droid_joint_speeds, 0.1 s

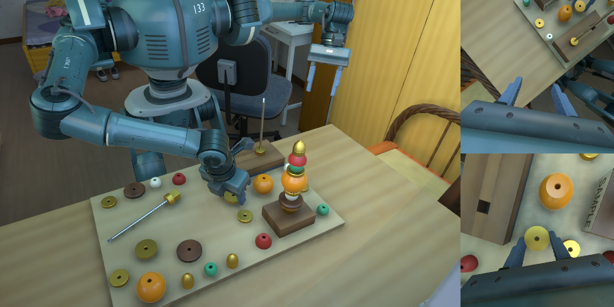R joints 82 20 -102 85 -79 64 -59, 442 1 815, -17 29 -94, 87 49 0, 47. L joints 118 110 -107 133 -80 80 -25, 306 357 969, 27 -32 -91, -76 -65 0, 60. Torso joints 361. Base. Camera 958 -255 1404, -71 34 -62, 44 90 0

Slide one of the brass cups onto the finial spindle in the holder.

[0.16, 0.03, 0.08, 0.12, 0.09, 0.14, 0.10, 0.68, 0.00, 0.01, 0.00, 0.01, 0.00, 0.00, 0.00, 0.46, 0.001, 0.000, 0.000, 0.00]
